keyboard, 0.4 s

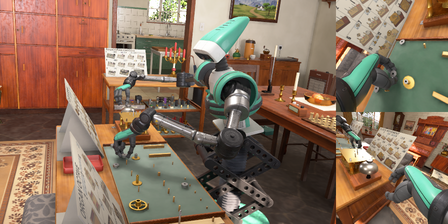R -226 498 1859, 12 85 -51, -64 -32 -70, 37, tips 15 21 124, 24 73 126, 6 73 125, -10 41 66, -21 40 59. L -141 565 1281, 0 100 1, 93 0 -37, 17, tips 15 -31 124, 24 -63 126, 7 -63 125, -10 -40 61, -21 -39 55. Base. Camera 595, 2 27 96, 100 -8 0

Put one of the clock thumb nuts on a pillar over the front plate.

R> x1 L> a4 r37 w22 x15 ring 0 -1 -4 little -1 -1 -2
